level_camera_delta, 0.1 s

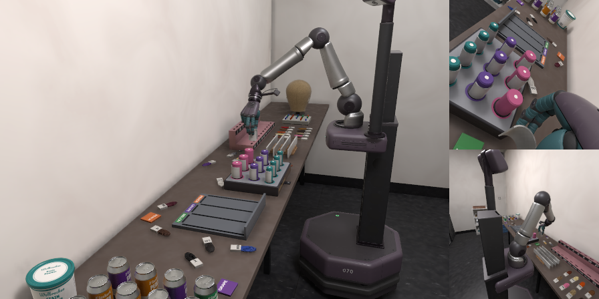R 121 481 1649, 0 100 1, -42 1 -91, 40, tips 15 18 124, 24 74 126, 6 73 125, -10 43 56, -22 42 51. Base. Camera 642, -1 33 94, 100 3 0

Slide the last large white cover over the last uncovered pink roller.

R481484434500509500485t502522496i499488498m499491498r500500500l501499501 B500500500
